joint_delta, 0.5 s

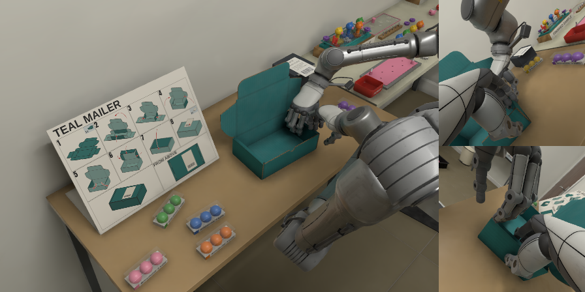R joints 53 43 -68 89 105 -52 -65, 591 -102 32, 2 11 -99, -22 97 10, 3, tips 18 45 130, 25 66 135, 6 63 133, -11 61 130. L joints 20 6 -66 107 -26 -80 60, 496 -100 84, 28 -6 -96, -93 23 -29, 43, tips 14 -21 134, 25 -81 135, 7 -79 140, -11 -81 131. Torso joints 803. Base. Camera -121 698 916, 61 -41 -68, -56 -83 0

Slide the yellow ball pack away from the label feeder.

R499501498504497503503504t500498500i500501500m500501500r500501500 L545657595667777507332507t499503500i500497500m499495497r500497500 B500500500
